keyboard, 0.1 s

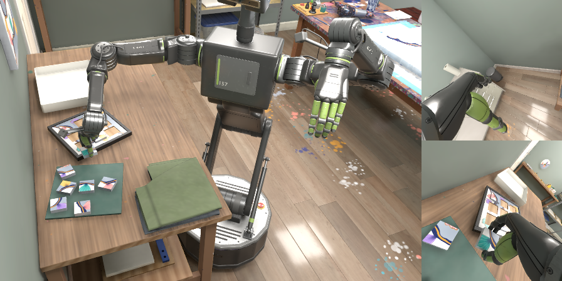R -416 1002 1097, 0 100 -2, -51 1 86, 49, tips 15 15 125, 24 78 126, 6 79 126, -10 42 58, -22 41 53. L 305 577 786, 0 100 0, 30 0 95, 96, tips 15 12 123, 21 -106 124, 4 -106 125, -13 -107 122, -28 -104 102. Base. Camera 1871, 4 65 76, 100 -6 0

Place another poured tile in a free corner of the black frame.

R> a9 f1 w17 q3 x15
